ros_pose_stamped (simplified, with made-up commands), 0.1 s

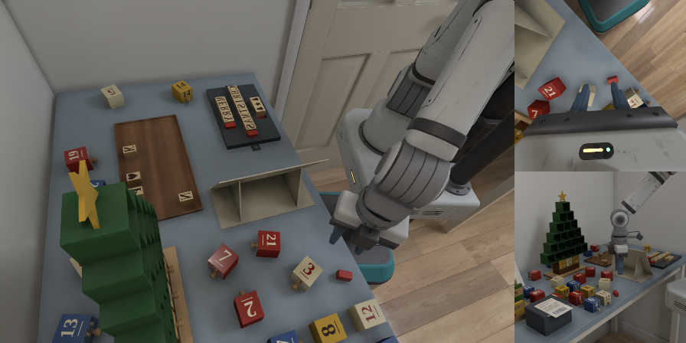R 285 351 105, 0 -1 -100, -91 41 0, 40. Base. Camera 523 564 601, -11 -60 -79, -99 4 11
pose: {position: {x: 0.2852, y: 0.3506, z: 0.1053}, orientation: {x: 0.545, y: -0.839, z: 0.004, w: 0.002}}
gripper: {position: 0.0398}
base: {forward: 0.0000, left: 0.0000, turn_left: 0.000}

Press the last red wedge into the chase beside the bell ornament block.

pose: {position: {x: 0.2726, y: 0.3811, z: 0.0739}, orientation: {x: 0.587, y: -0.809, z: 0.000, w: -0.001}}
base: {forward: 0.0001, left: 0.0000, turn_left: 0.000}
